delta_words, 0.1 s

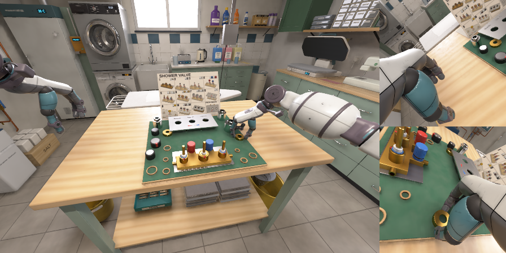R 268 449 603, 0 100 0, -96 0 26, 23, tips 22 29 153, 22 89 154, 9 54 86. L -411 245 419, 0 100 1, 0 1 -100, 75, tips 21 -11 154, 30 -105 155, 6 -106 154. Base. Head -10 33. Camera 481, 0 55 84, 100 0 0

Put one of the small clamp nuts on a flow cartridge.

R right 0 tipaway 0 close 15t501520495i503480495m500500497 L right 0 open 1t500500500i500500500m500500500 B500500500 E500501
